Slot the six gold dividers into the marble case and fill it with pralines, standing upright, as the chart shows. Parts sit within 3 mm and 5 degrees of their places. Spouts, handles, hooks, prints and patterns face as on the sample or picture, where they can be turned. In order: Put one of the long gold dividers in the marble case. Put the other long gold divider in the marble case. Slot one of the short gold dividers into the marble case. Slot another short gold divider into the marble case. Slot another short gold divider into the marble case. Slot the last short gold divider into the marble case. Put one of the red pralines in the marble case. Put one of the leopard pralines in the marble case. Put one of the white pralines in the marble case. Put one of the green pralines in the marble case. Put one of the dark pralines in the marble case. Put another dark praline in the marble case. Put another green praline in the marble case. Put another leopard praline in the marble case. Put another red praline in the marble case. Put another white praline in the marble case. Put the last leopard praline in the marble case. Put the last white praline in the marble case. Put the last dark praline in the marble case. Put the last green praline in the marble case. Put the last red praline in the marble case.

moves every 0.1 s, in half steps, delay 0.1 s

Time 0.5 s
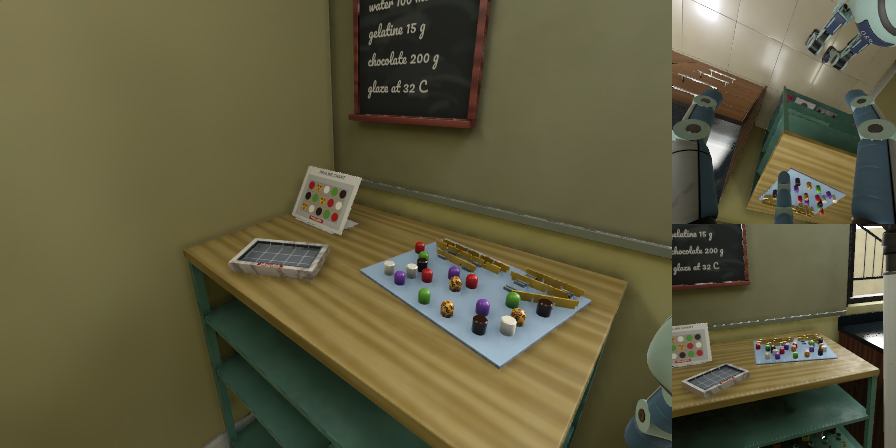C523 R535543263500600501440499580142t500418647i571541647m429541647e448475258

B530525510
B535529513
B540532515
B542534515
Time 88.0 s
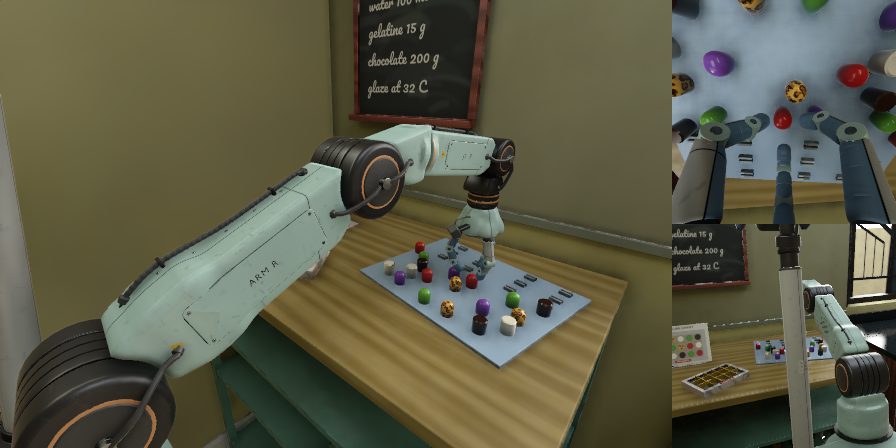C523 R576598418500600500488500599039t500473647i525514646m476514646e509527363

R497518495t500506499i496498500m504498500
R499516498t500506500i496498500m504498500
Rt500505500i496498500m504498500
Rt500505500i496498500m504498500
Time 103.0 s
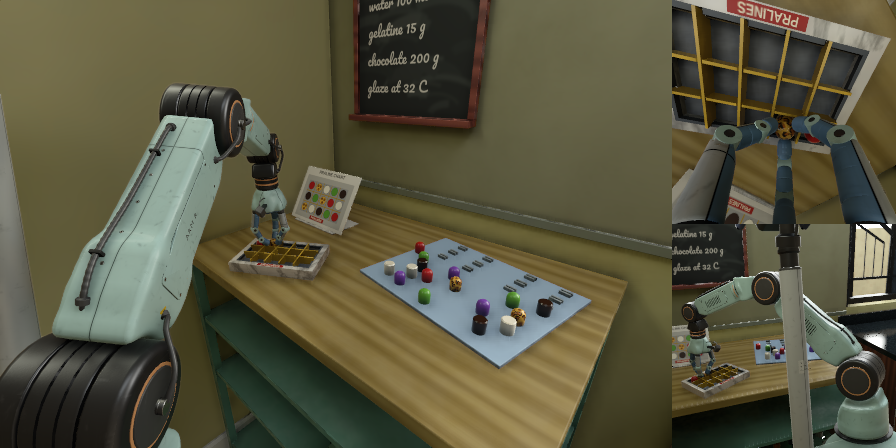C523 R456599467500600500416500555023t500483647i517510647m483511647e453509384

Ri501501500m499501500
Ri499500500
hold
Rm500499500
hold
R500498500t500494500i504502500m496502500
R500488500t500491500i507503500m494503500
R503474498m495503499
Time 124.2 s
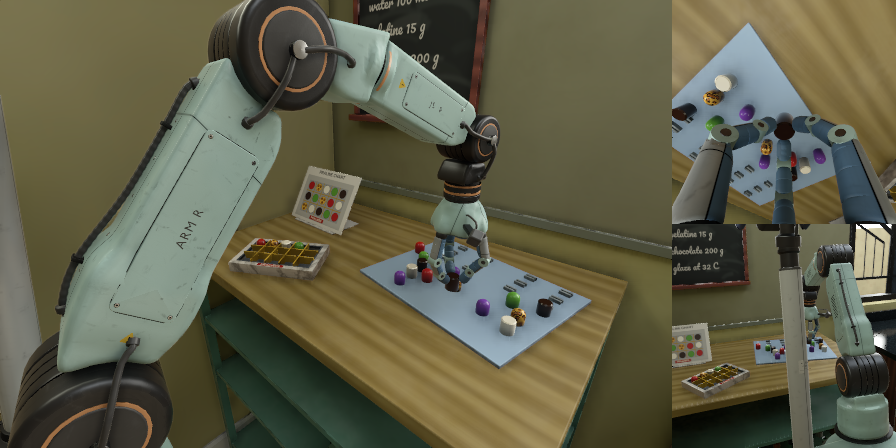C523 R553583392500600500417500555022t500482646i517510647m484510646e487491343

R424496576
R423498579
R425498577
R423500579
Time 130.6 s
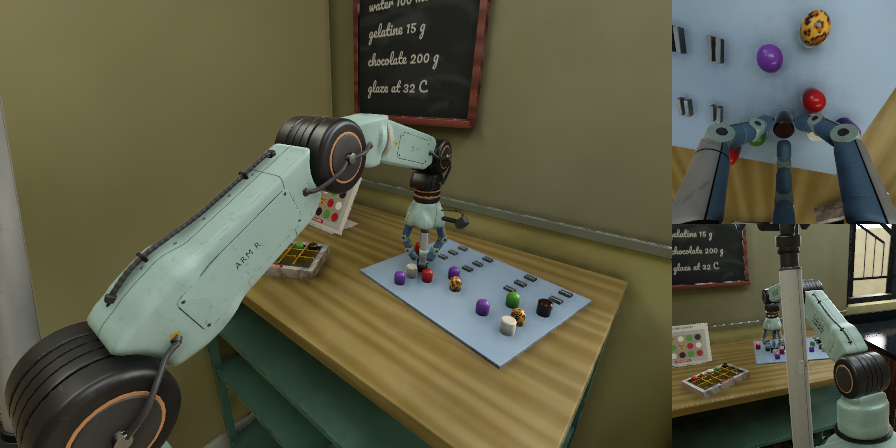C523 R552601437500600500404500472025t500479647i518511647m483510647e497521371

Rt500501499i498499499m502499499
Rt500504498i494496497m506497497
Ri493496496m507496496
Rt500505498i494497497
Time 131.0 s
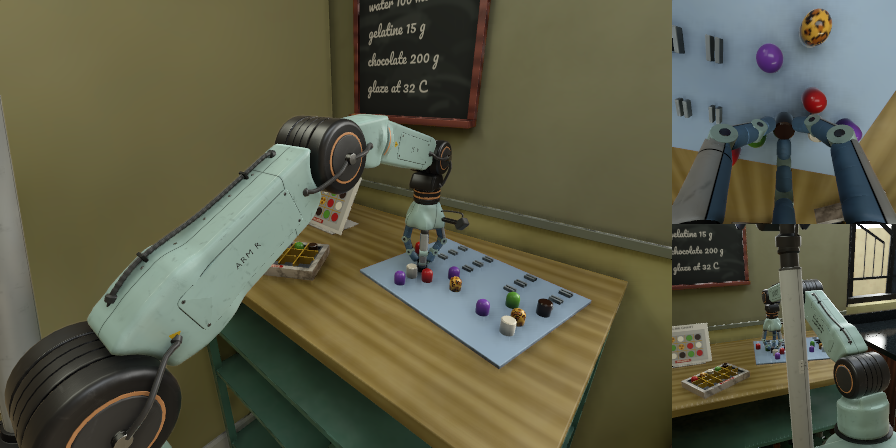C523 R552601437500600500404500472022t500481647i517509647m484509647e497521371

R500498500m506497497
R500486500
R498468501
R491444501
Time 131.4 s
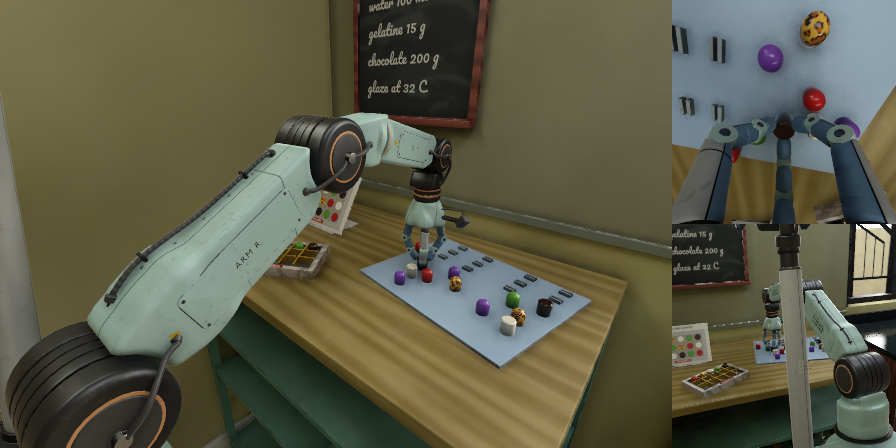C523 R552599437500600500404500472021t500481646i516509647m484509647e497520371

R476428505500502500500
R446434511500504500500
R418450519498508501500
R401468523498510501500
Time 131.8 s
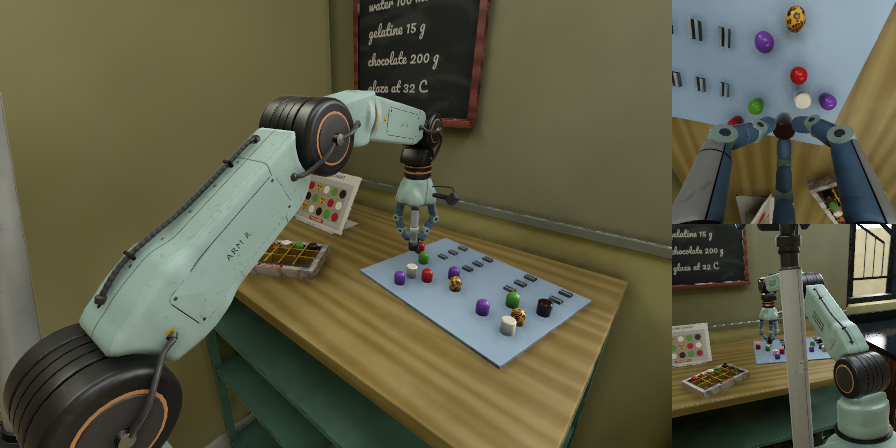C523 R544585438500600501403500474021t500481646i516509647m484509647e492514370

R396480527500510500500
R398490525500510500500
R397496524500510500500
R395498525501508502500
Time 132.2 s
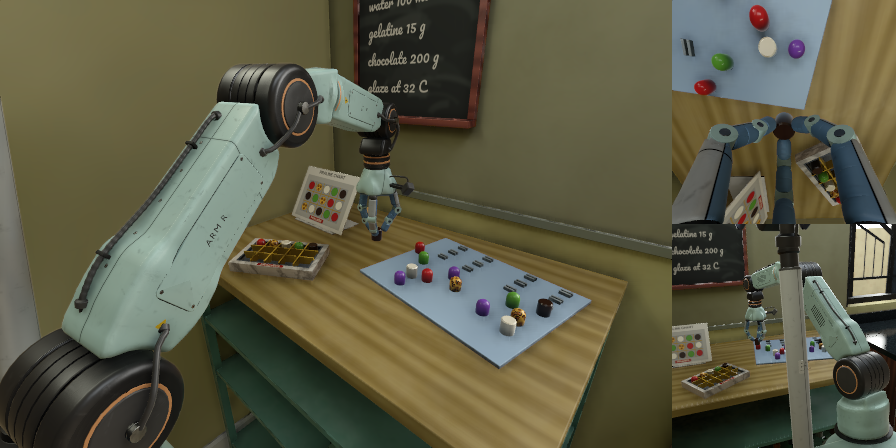C523 R522581443501600500402501481021t500481646i516509647m484509647e481504369

R394498526500508503500
R395500525500510503500
R395502525500510500500m505496497
R395500525500510500500
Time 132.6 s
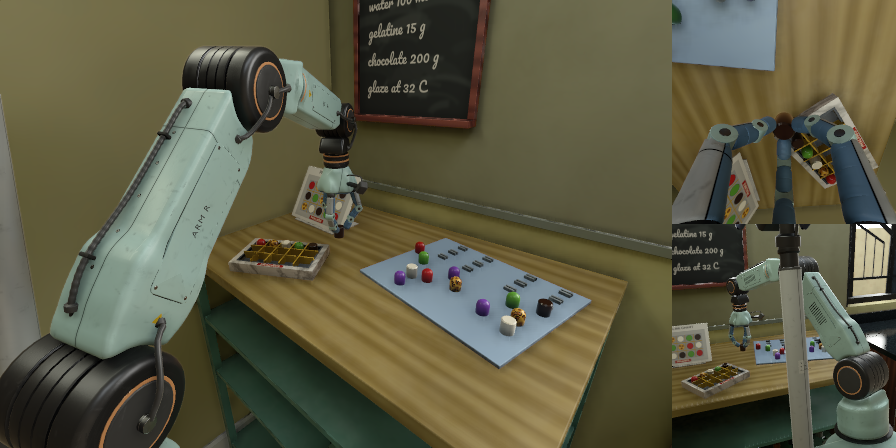C523 R498581449500600500401500488021t500481646i516509647m484509647e471498368

R398498525501510502500
R398500525501510502500
R395502525500508503500
R398504523500508503500
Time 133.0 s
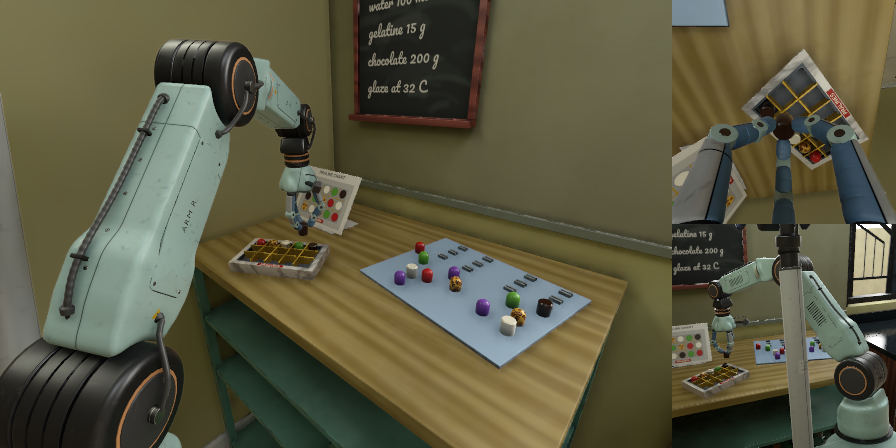C523 R475581454500600500400500496021t500481646i516509647m484509646e462496370

R398508525500510500500
R398516525500510500500
R400526524501508502500
R421544519501506502500
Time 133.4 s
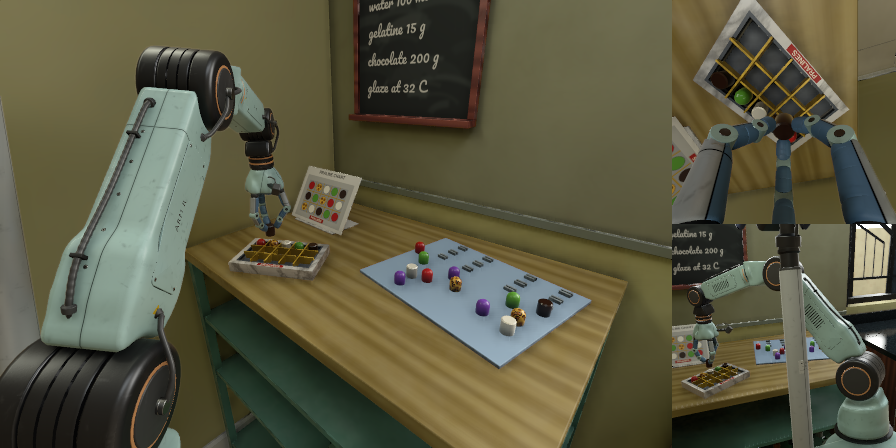C523 R453584459501600500400501503021t500481646i516509647m484509646e454498374

R446558514501506502500
R473554507
R492542503i495496498m505497498
R500526500
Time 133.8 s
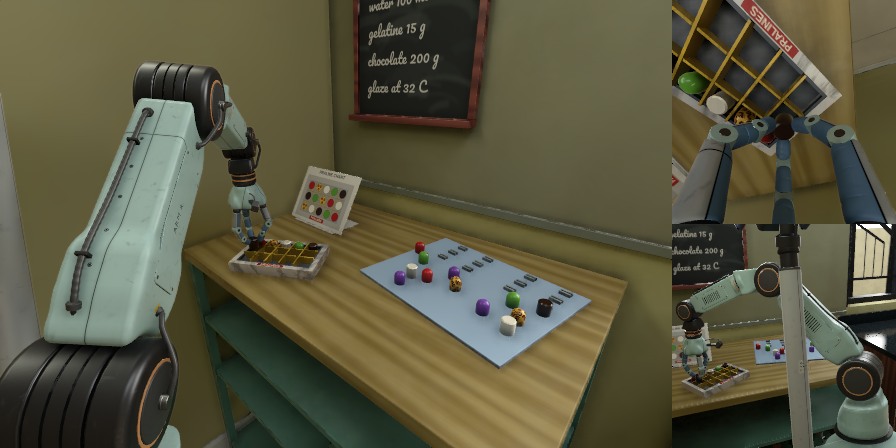C523 R443596461500600500400500506021t500481646i516509647m484509646e449503379

R502512499
hold
hold
hold
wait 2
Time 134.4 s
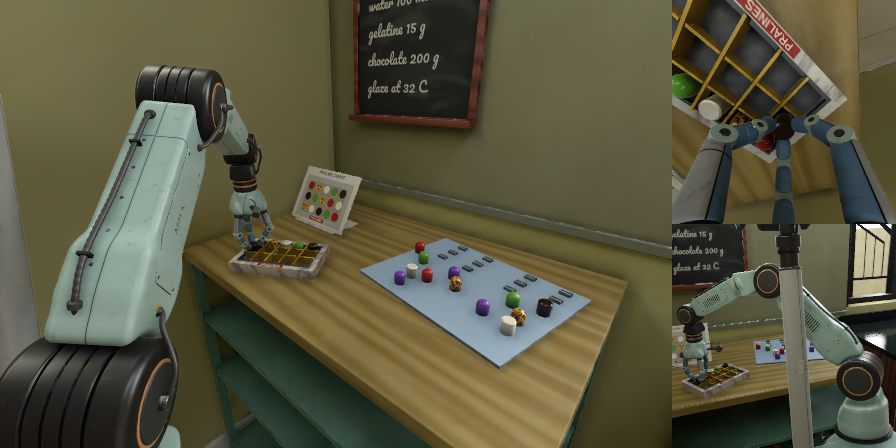C523 R443597461500600500400500506021t500481646i516509647m484509646e449503379

R502506499t500502499i498498499m503499499
R500510497t500499500i499500500m501500500
Rt500498500i502501500m498501500
Rt500498500
Ri502501500
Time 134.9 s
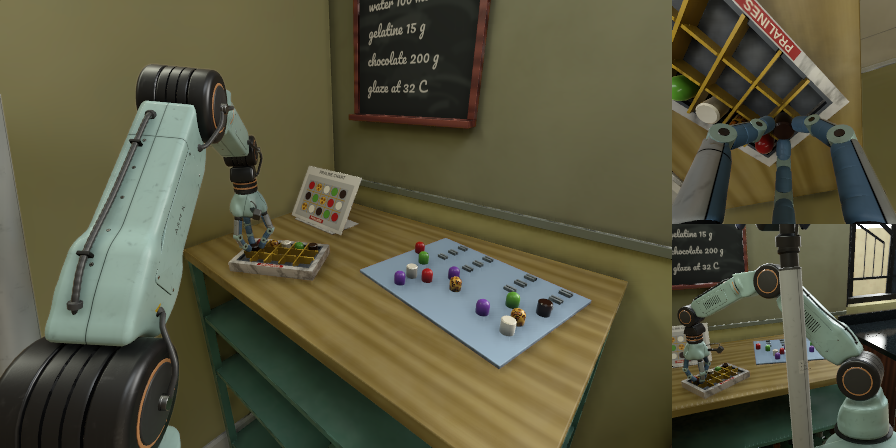C523 R443599461500600500400500506024t500479647i517510647m483509647e449503379

hold
Ri501501500m499501500
Ri501501500
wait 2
R500488500t500494500i506503500m495503500
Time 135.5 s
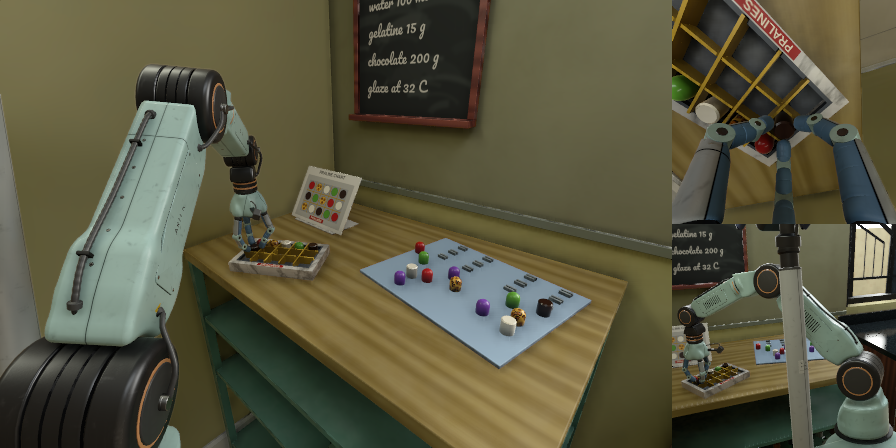C523 R443599461500600500400500506027t500478647i519511647m481510647e449503379

R504472499i505503500
R522456489
R545446481
R570454468m499501500
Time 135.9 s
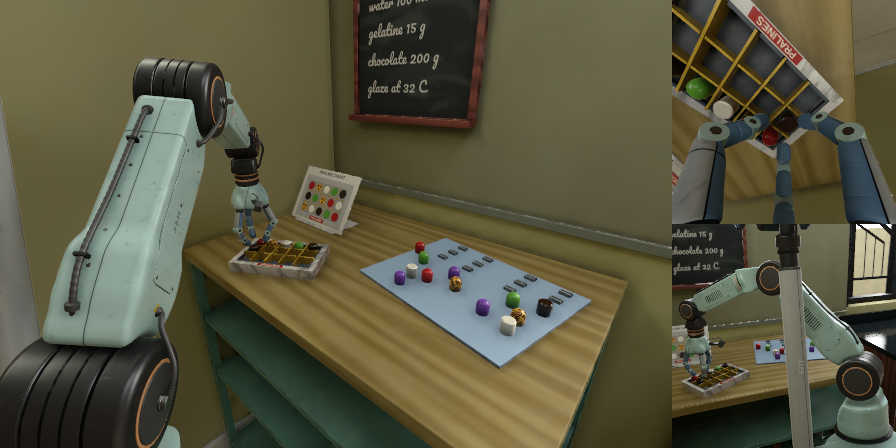C523 R446592459500600501400500506038t500472647i524513647m477513647e450501377

R590470458
R598482455
R601490456
R601496456
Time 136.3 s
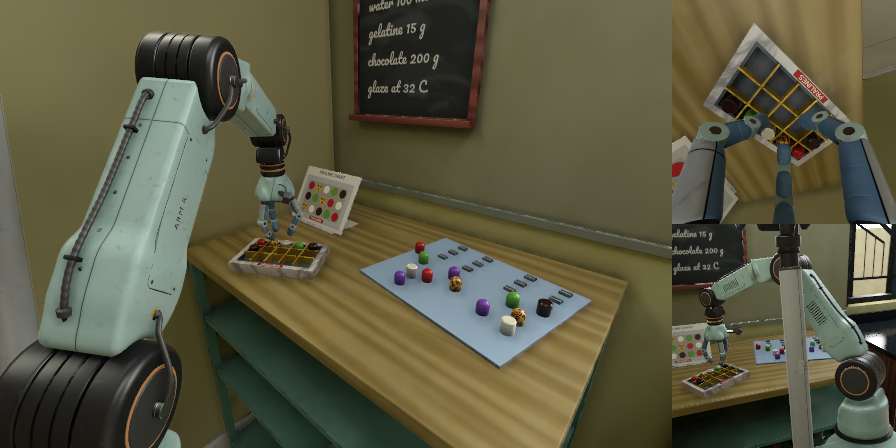C523 R469585450499600501400499506039t500472647i524514647m476514647e459494367

R600498454
R600498454499500498500
R598500455
R598500458
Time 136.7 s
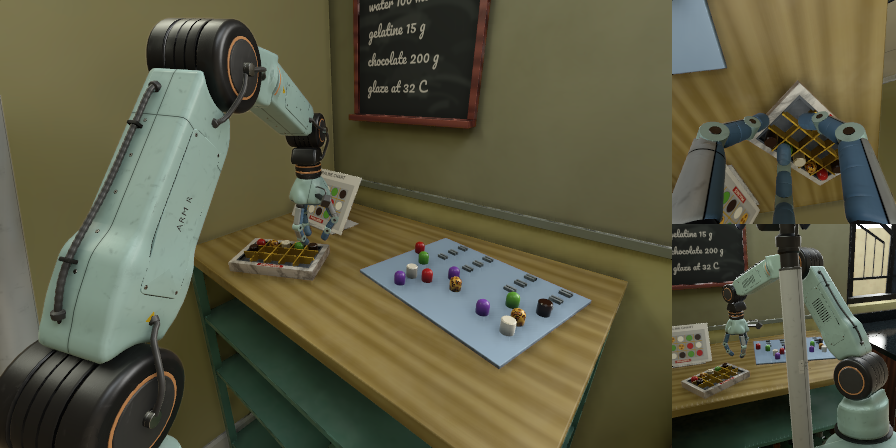C523 R488585441499600501400499506039t500472647i524514647m476514647e465492363

R599502457
R600500454
R600500454
R598500455499500498500
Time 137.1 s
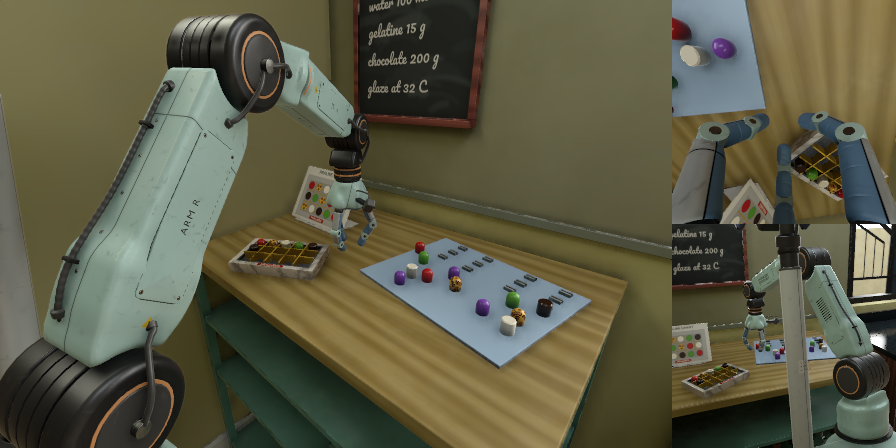C523 R510585432499600501400499506039t500472647i524514647m476514647e472492359

R601500456
R601500456
R598500455
R598500455
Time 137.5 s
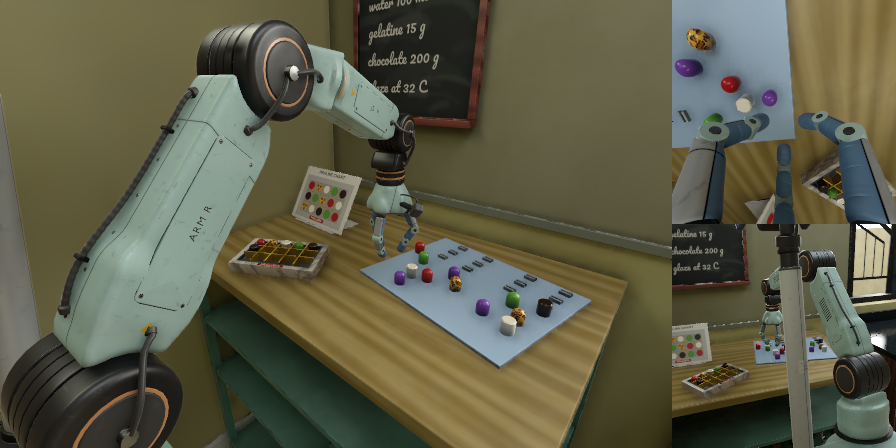C523 R535585421499600500400499506039t500472647i524514647m476514647e483495356

R599500457
R599500457
R598500455
R598502455
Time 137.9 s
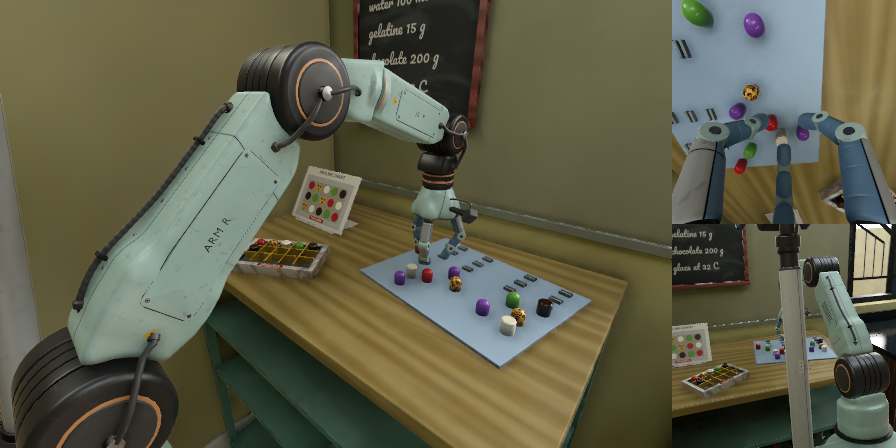C523 R554585413499600500400499506039t500472647i524514647m476514647e490500356

R598504455499500498500
R599510457
R597516456
R590530458
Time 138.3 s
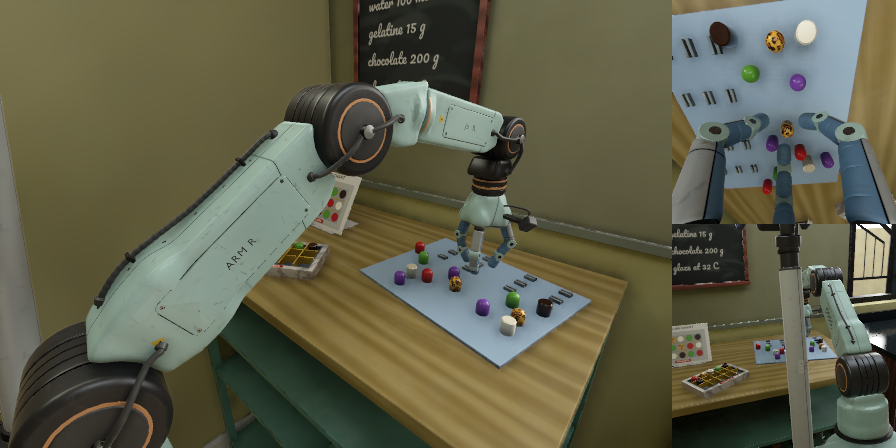C523 R576587403499600500400499506039t500472647i524514647m476514647e503510355

R575540467
R548540481
R521536492
R506524498
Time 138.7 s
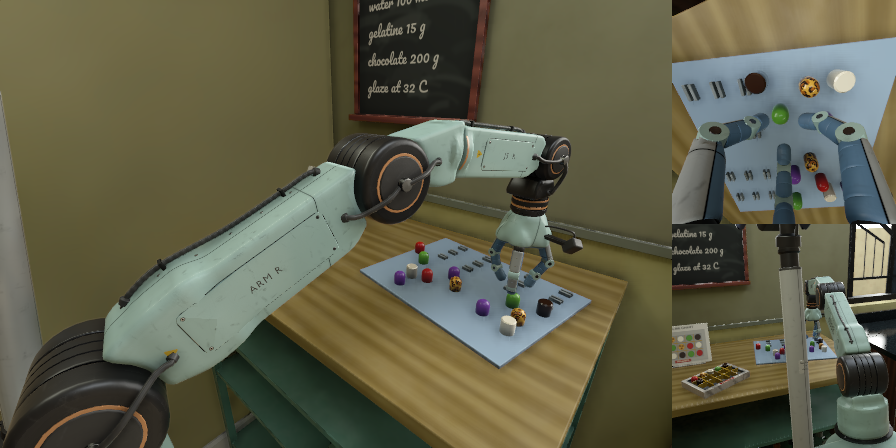C523 R589595398499600500400499506039t500472647i524514647m476514647e514525354

R502514499
hold
hold
hold
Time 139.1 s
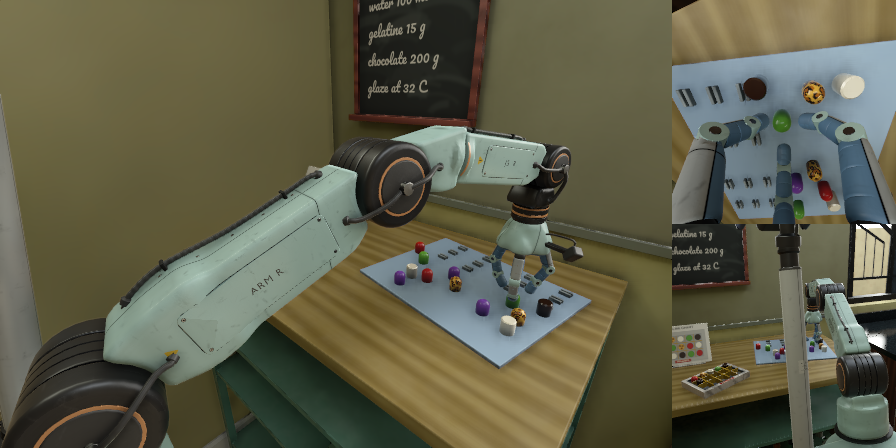C523 R590597397500600500400500506039t500472647i524514647m476514647e515526354

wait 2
R502510503t500505500i495497500m504498500
R503518505
R502520503t500505500i495497500m504498500
R501514502t500505500i495497500m504497500
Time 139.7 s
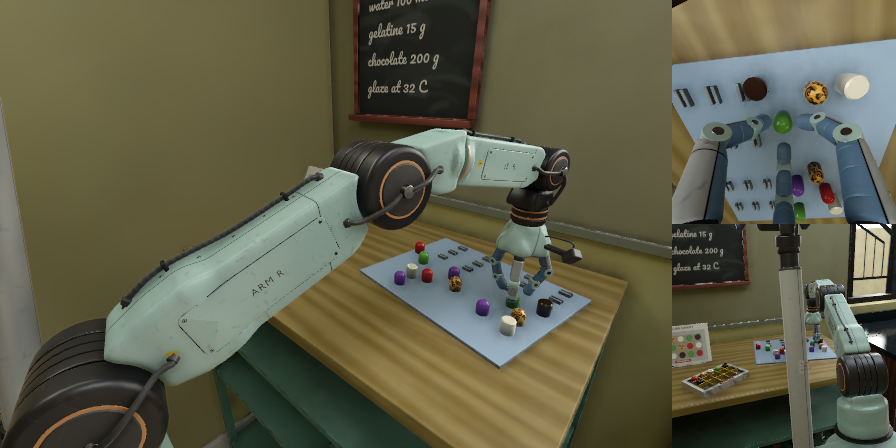C523 R590599398500600500400500506033t500476647i521512647m478513647e515527354

R500508500t500505500i495497500m504497500
Rt500505500i495497500m504497500
Rt500505500i495497500m505498500
Rt500501500i499499499m505498500
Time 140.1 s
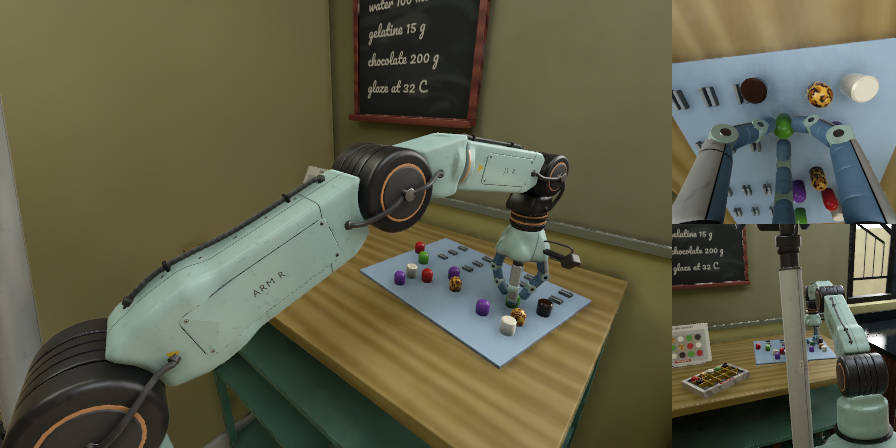C523 R590601398500600500400500506021t500482647i515509647m483509647e515528354

Rt500502499i496498498m502499499
Rt500505498i492496496m506497497
R500498500t500504498i494497497m503498497
R500486500
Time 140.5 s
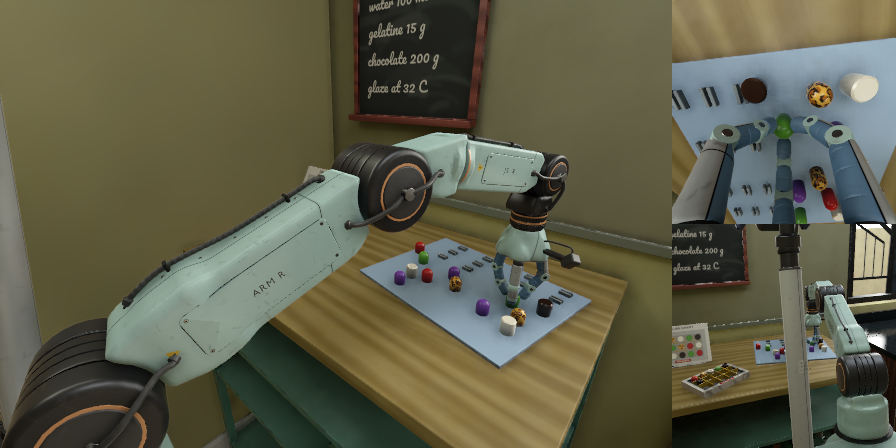C523 R590601398500600500400500506019t500482647i515509647m484509647e515528354

R498468501m504498498
R491444504
R477426509
R447432522
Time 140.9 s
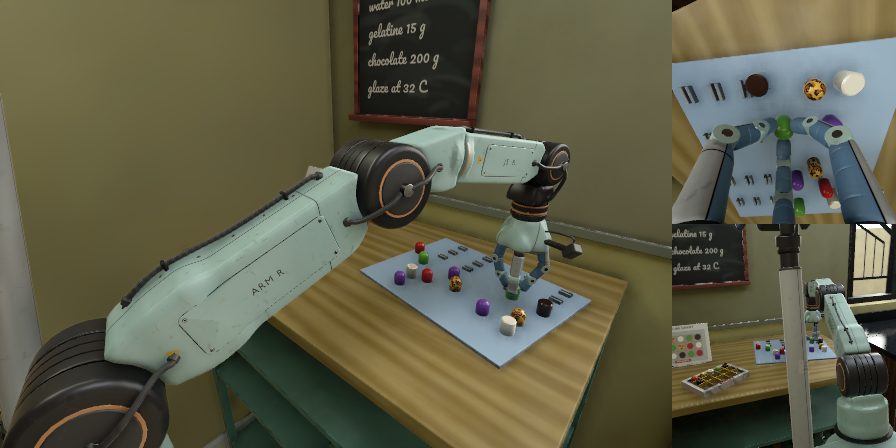C523 R589595398500600500400500506019t500482647i514509647m484509646e514526354

R422450535
R405468542
R402482545
R403492544i496496498
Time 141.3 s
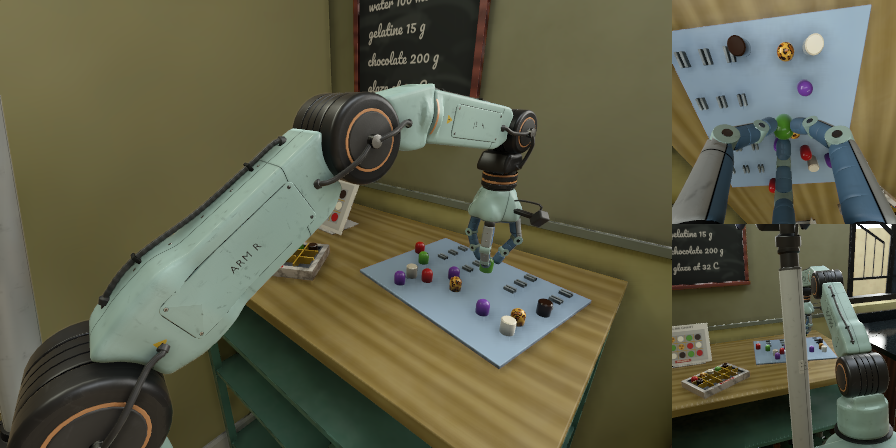C523 R574583405500600500400500506019t500482647i514509647m484509646e503510355

R402496545t500504498
R400498546
R399498547
R402500545
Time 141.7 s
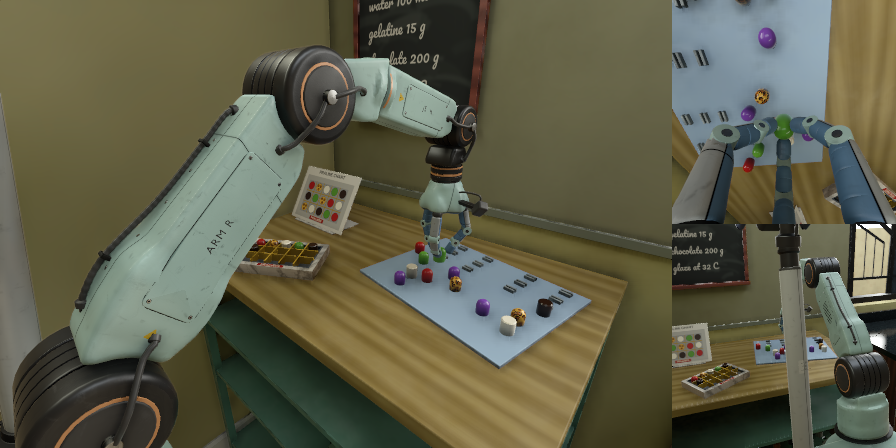C523 R552582415501600500400501506019t500483646i515508647m484509646e490500356

R403500544
R402500545
R400500546
R402500545
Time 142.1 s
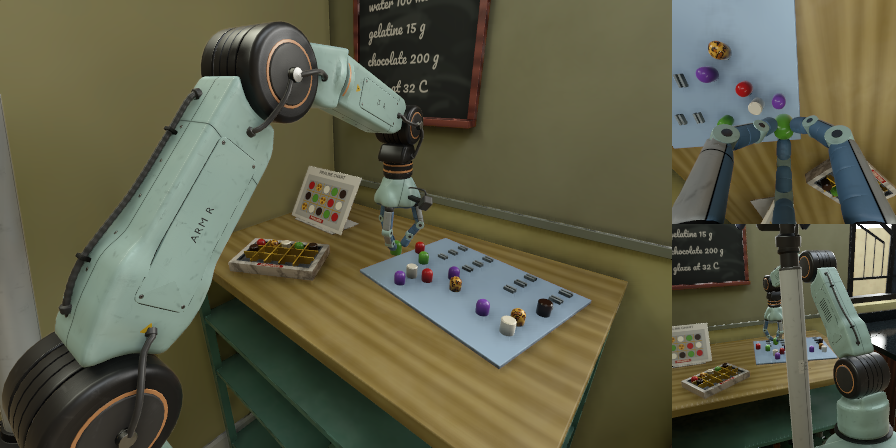C523 R530582424501600500400501506019t500483646i515508647m484509646e480494357

R403500544501500502500i495496498
R402500545
R400500546m504497498
R402500545t500504499
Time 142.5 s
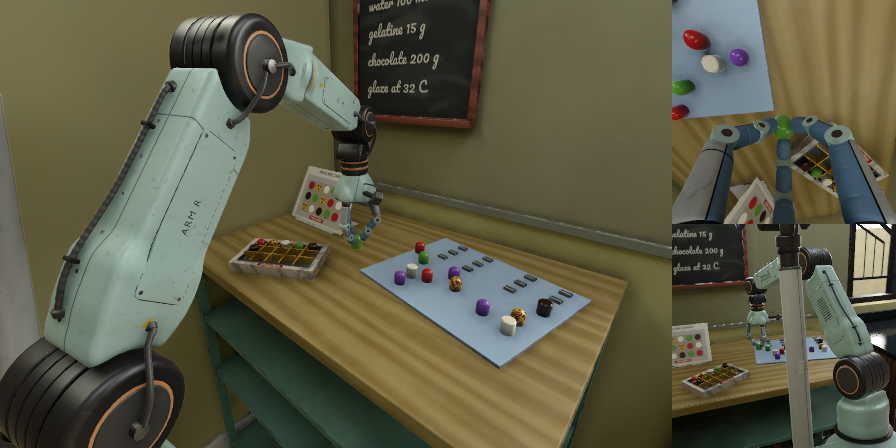C523 R506582435500600500400500506019t500483646i515508647m484509646e470491360

R403500544
R402500545m504498499
R402500545
R402502545
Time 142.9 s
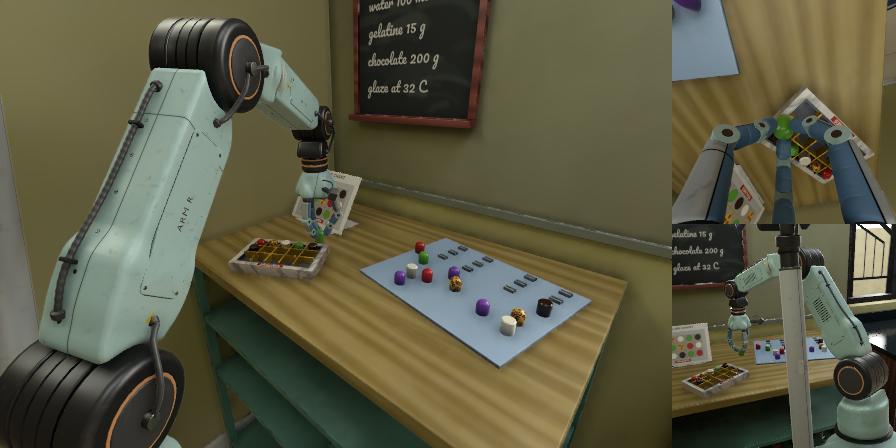C523 R487582443501600500400501506019t500482647i514508647m484508646e465492363

R403508544
R402516545
R406524544
R427542535
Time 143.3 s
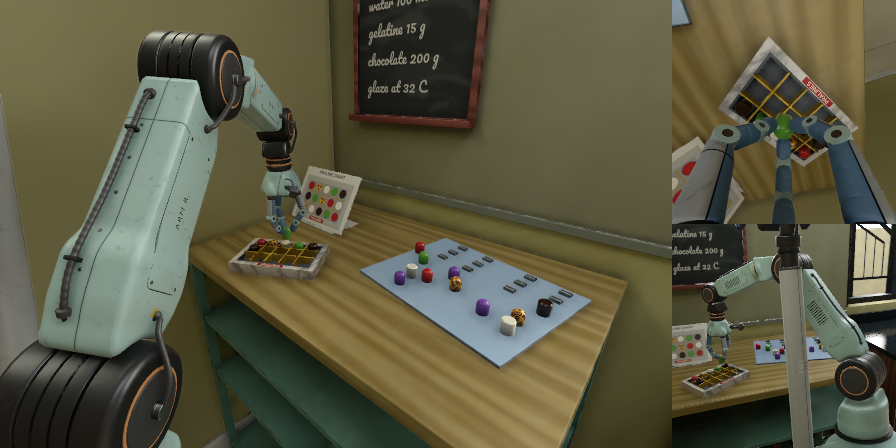C523 R465583452501600499400501506019t500482647i515508647m484509647e457495370

R444560525
R470556514
R492542506
R503526500
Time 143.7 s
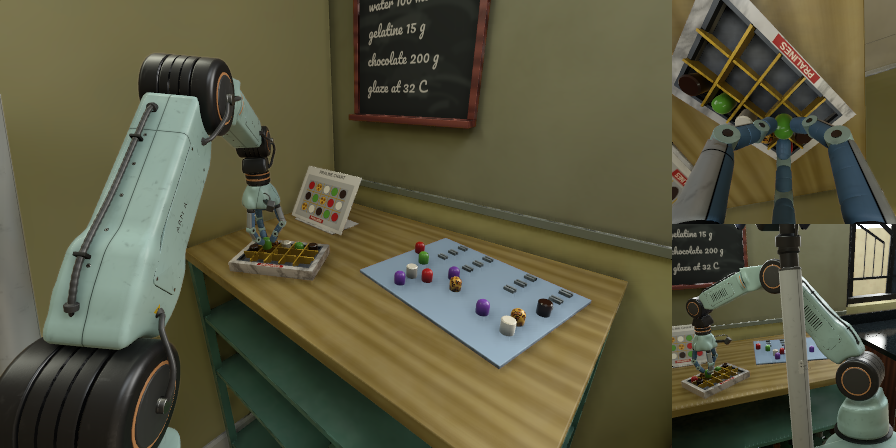C523 R452594458500600499400500506019t500482647i515508647m484509647e453500376

R502514499i496496498
hold
hold
hold
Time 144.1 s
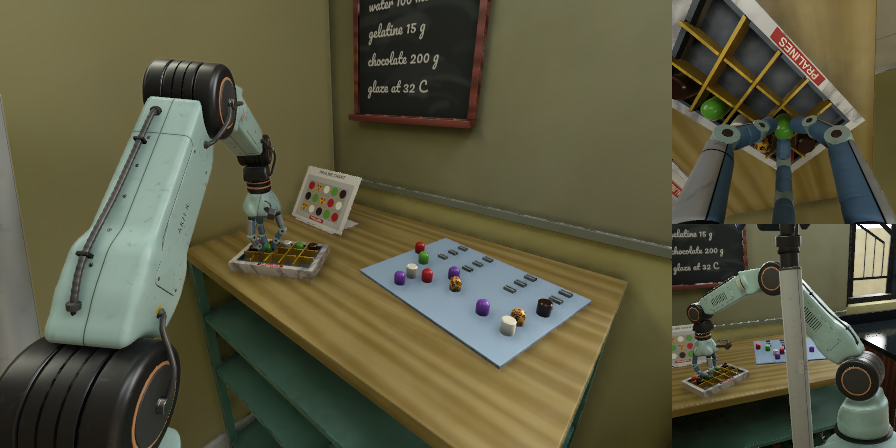C523 R452598458500600500400500506019t500482647i515508647m484509647e453501377

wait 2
R502502499t500502499i498498499m502499499
R502506499t500501500i499500500m501500500
Rt500498500i502501500m498501500
Rt500497500i502501500m497501500
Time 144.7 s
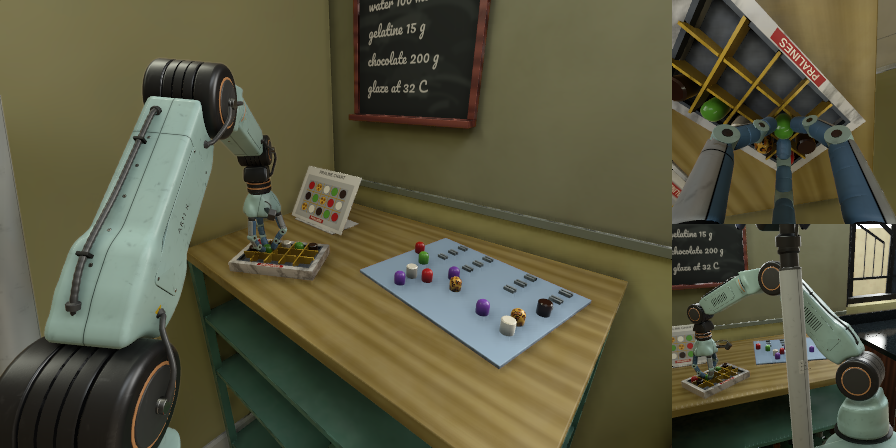C523 R453598458500600500400500506019t500482647i515508647m484509647e453502377

hold
Ri502501500m499500500
hold
Ri502501500
Ri502501500
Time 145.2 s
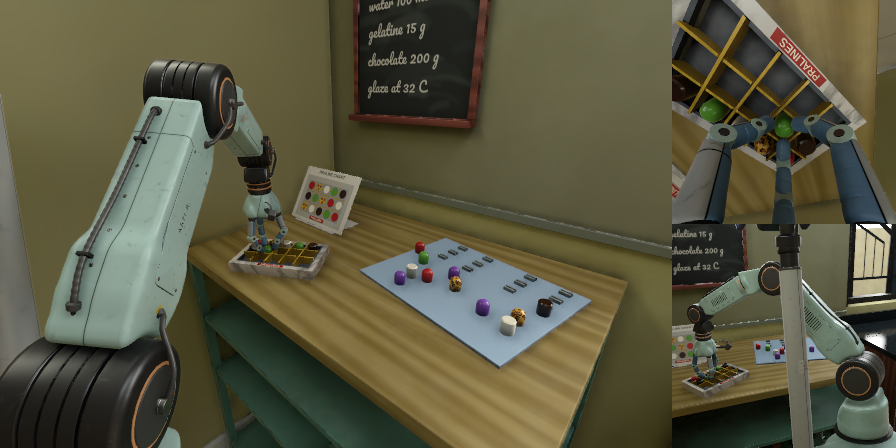C523 R453599458500600500400500506025t500479647i517509647m482510647e453502377

hold
R499498498t500495500i506504500m496503500
R499486498t500493500i507504500m494504500
R503472498
R521458492
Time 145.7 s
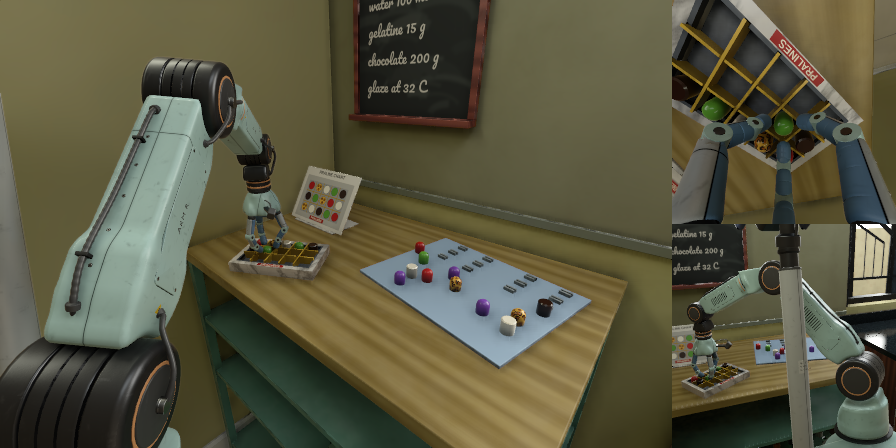C523 R453596458500600500400500506037t500473647i524513647m477513647e453500376

R545448483i501501500
R571456472
R591470463
R597482461
